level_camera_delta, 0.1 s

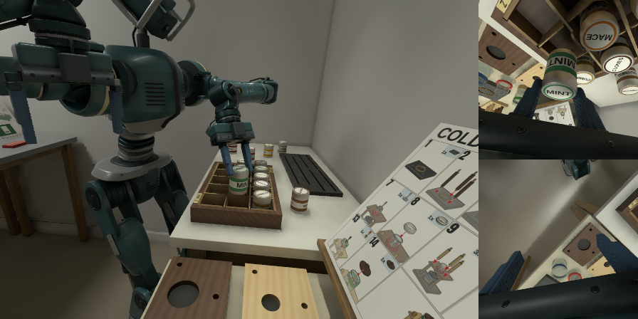R -260 84 362, -1 100 0, 65 0 76, 110. L 12 207 541, 27 86 -44, 85 0 52, 48. Base. Camera 347, 2 32 95, 100 -5 0

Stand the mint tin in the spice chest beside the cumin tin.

L499503500500500499492
